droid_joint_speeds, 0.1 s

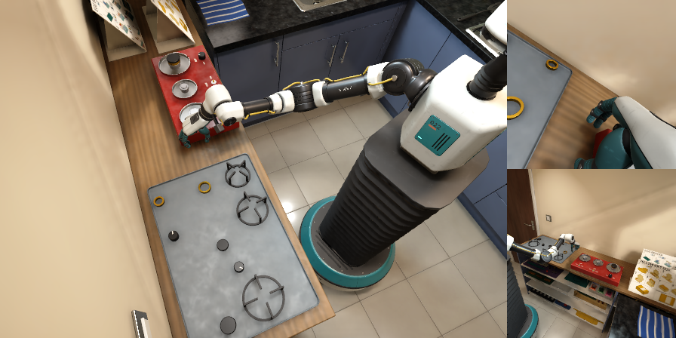R joints 27 45 76 31 -71 15, 520 -584 1019, 0 0 -100, 90 -43 0, 56, tips 15 12 125, 24 82 125, 6 82 125, -10 40 66, -21 39 60. Torso joints 442. Base. Camera 761 59 1975, -30 -38 -87, -78 63 0

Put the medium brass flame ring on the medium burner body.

[0.18, -0.60, -0.04, -0.63, -0.08, 0.08, 0.42, 0.000, 0.000, 0.000, 0.000, 0.000, 0.000, 0.000, 0.000, 0.000, 0.000, 0.000, 0.000, 0.000, 0.000, 0.000, 0.000, 0.000, 0.000, 0.00]
